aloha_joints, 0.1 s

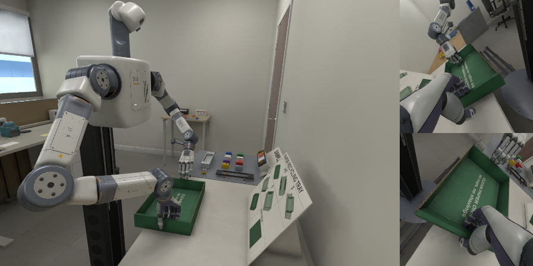R joints 10 47 -58 113 44 -59 -32, 286 -162 24, -2 -28 -96, 8 96 -28, 22, tips 15 29 124, 21 64 124, 4 68 125, -13 68 121, -27 66 109. L joints -3 61 -46 117 81 -37 -65, 265 173 71, 2 -13 -99, -6 99 -13, 40, tips 15 -19 124, 21 -74 125, 4 -74 125, -13 -75 121, -28 -77 110. Torso joints 864. Base. Camera 558 -808 588, -20 94 -26, 98 21 3
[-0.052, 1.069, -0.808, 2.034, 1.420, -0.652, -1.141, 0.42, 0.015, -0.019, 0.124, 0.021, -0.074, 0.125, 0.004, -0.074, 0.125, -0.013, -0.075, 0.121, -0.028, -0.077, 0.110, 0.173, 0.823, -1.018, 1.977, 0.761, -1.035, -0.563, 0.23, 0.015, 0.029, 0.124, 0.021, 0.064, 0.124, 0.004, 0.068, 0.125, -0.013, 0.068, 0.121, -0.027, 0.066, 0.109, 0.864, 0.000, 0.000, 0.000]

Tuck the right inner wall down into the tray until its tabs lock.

[-0.042, 1.050, -0.820, 2.009, 1.389, -0.672, -1.120, 0.46, 0.015, -0.019, 0.124, 0.021, -0.074, 0.125, 0.003, -0.083, 0.130, -0.013, -0.074, 0.122, -0.028, -0.077, 0.110, 0.183, 0.809, -1.024, 1.972, 0.744, -1.065, -0.549, 0.05, 0.018, 0.063, 0.108, 0.021, 0.050, 0.119, 0.004, 0.058, 0.121, -0.012, 0.064, 0.120, -0.027, 0.066, 0.109, 0.863, 0.000, 0.000, 0.000]
